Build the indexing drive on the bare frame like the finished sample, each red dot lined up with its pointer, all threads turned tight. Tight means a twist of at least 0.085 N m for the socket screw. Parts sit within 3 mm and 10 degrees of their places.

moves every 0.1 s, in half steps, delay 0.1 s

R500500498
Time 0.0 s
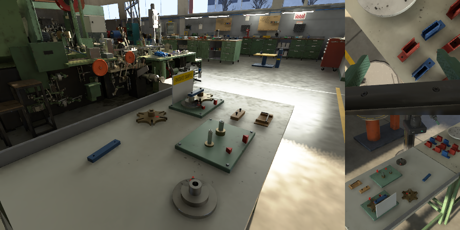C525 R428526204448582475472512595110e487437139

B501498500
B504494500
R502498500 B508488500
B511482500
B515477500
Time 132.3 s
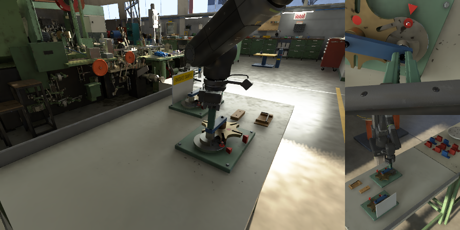C525 R530570377500600500449500414008e551451309

R502498499500614500500
R502498499500612500500
R502498499500612500500
R503498497500612500500
R503498497500612500500
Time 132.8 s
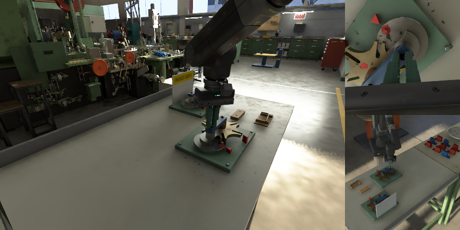C525 R530570377500600500400500492008e551451309

R503498497500612500500
R502498499500612500500
R502498499500612500500
R502498499500612500500
R502498499500612500500
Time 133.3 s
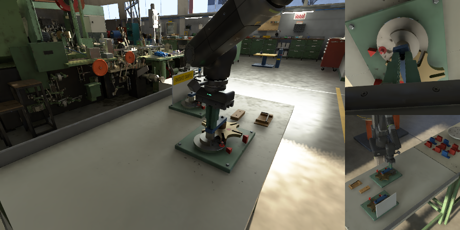C525 R530571377500600500451500587008e551451309

R502498499500612500500
R502498499500612500500
R500498498500612500500
R500498498500614500500
R500498500500606500500
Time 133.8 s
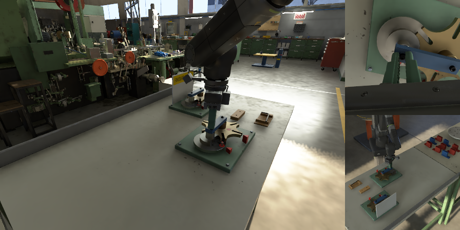C525 R530571377500600500541500591009e551451310

R500498500500566500500
R502498500502524500500
hold
hold
R502500499500500500513
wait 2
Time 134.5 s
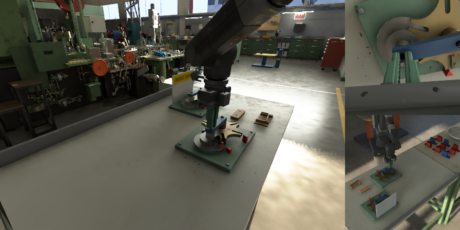C525 R530570377500600500574501568007e551451310

hold
hold
hold
R500496498
R500492498
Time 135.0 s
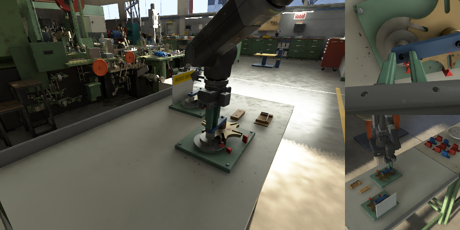C525 R530571377500600500574500568020e551452310

R500490498
R500490498
R500490498500492500509
R500494498500454500500
R500498500500412500500
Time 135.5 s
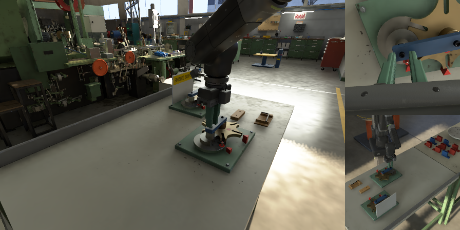C525 R530568377500600500569500572020e551451309

R500498500500392500500
R500498498500388500500
R500498498502388500500
R500498498502388500500
R502498499500388500500
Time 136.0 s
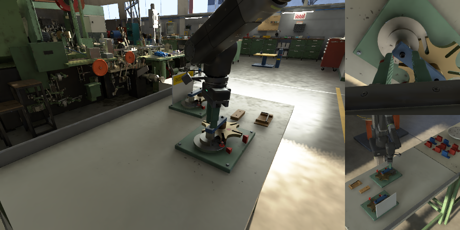C525 R530568377500600500477500597029e551451309

R502500499500388500500
R500500498500388500500
R500498498500386500500
R500498498500386500500
R502498499500388500500
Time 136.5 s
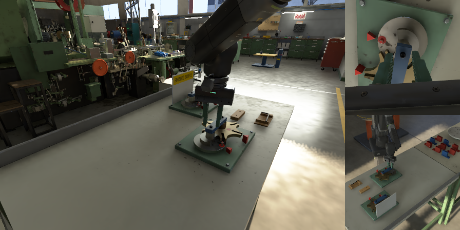C525 R530568377500600500402500518029e551451308

R500498498500388500500
R500498498500388500500
R500500498500388500500
R500498498500396498500
R502494500505432497500
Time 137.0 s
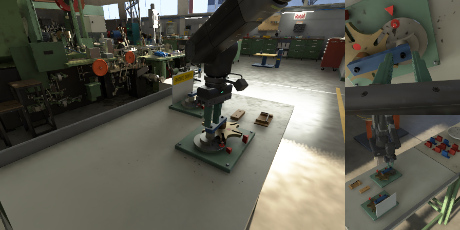C525 R530568377500600500427500431029e551451309

R502488500509470498500
R505480503514486495500
R512474509520486493500
R530480520527484490500
R546488530530482487500
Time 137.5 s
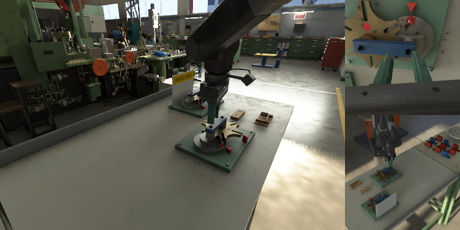C525 R532564379504599513450513414029e553448304

R558494539529480484500
R564496542529478484500
R570498544528476486500
R572496544528476488500
R576496550527474490500
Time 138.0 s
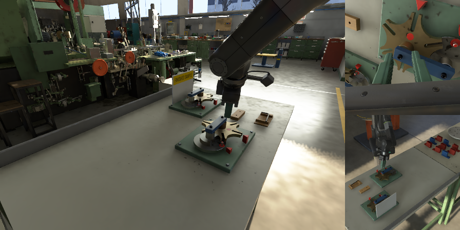C525 R548563390511591539471541413029e558446303

R580496552527472492500
R586498554524470494500
R589496557522468495500
R591496557519466498500
R593496558516464502500
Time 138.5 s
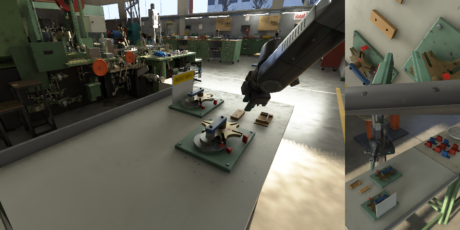C525 R570563405502580560498560420029e570447309

R591494557516464504500
R590494555512464503500
R584496551510464500500
R579498546506462499500
R569500539505462497500
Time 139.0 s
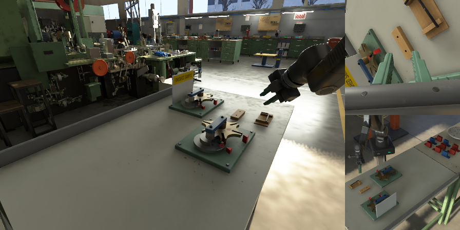C525 R593563420479573565522568430029e591453319

R560506531501464494500
R547512526498464493500
R540520520496464493500
R532528514492466492500
R523534508490466491500
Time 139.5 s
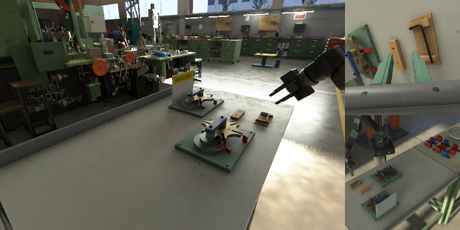C525 R607567427463576553549565441029e608463327

R516540502488466491500
R509544498486468490500
R503538495486476490500
R501530494489482493500
R499520494493488494500
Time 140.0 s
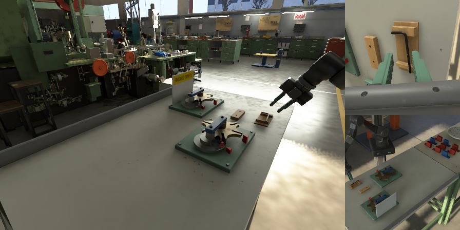C525 R610578428458585532569553450029e615475336

R499512496497492497500
R499504498498496500500
hold
hold
hold
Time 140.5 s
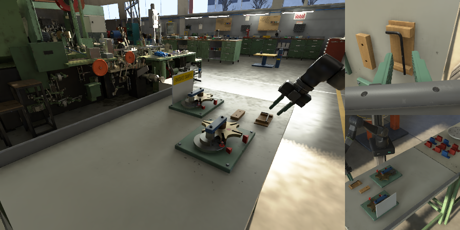C525 R610580428458586527572550452029e616478338

hold
hold
R497496497
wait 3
R496506499500500500483
R491514502
R488520505
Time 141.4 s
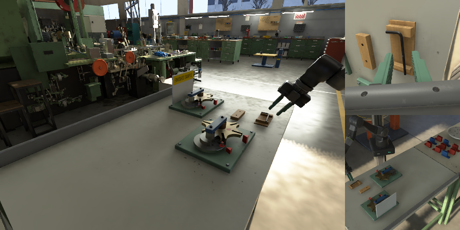C525 R609582428458586527572550452029e616478339

R486522505
R486524505
R489520503
R491516504
R493512502
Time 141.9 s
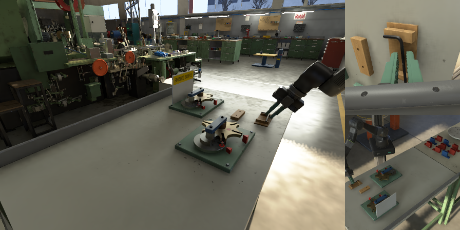C525 R607587430458586527572550452012e615481342

hold
hold
hold
R499498498500500498487
hold
hold
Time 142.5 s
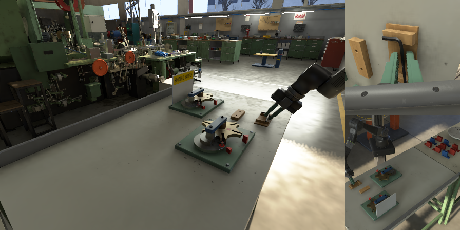C525 R606589430458587527572550452012e615483343

hold
hold
hold
R500492498
R500482498
R500470498505498497500
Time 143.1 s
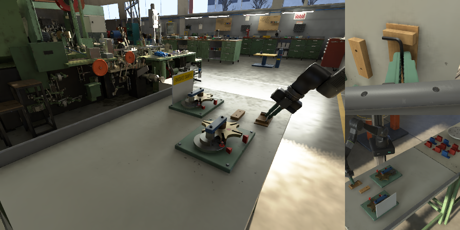C525 R606588430459587527572550452004e614482342

R500458498513494491500
R502448500520492484500
R501440502524492479500
R502438500526490478500
R500438500525490475500
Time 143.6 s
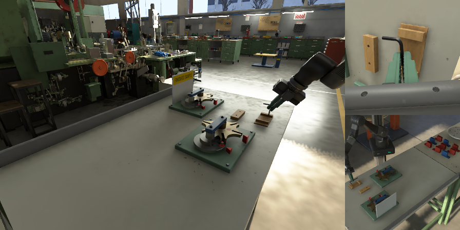C525 R607577431466587537580547462004e611473336

R495442495523488475500
R490448491521488474500
R485454486520488476500
R478460482518486476500
R473466477517484473500
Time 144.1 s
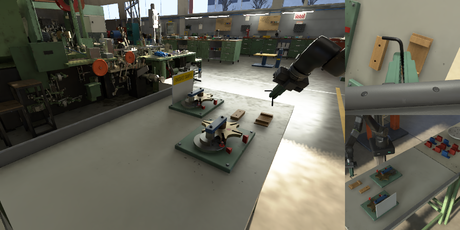C525 R604562429482583553593532482004e602459324

R466472471515484471500
R459478465513484472500
R454484462511482472500
R450490459509480471500
R447494456509480471500
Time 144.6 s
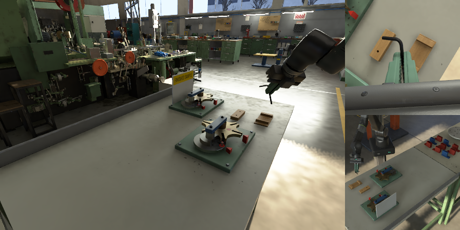C525 R596556422493579561600510499004e594452316

R447496454507480471500
R447498454507478471500
R447498456507478473500
R449498457507480473500
R450496459507480471500
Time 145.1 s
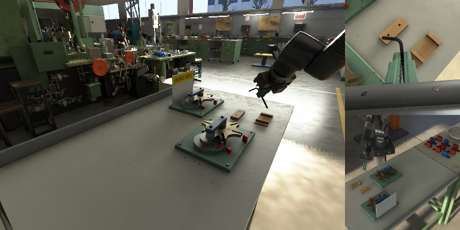C525 R580556410502575566596480520004e584446307

R450498459507478471500
R450498459505478472500
R450496461505478472500
R452496461507478473500
R454498462507478473500
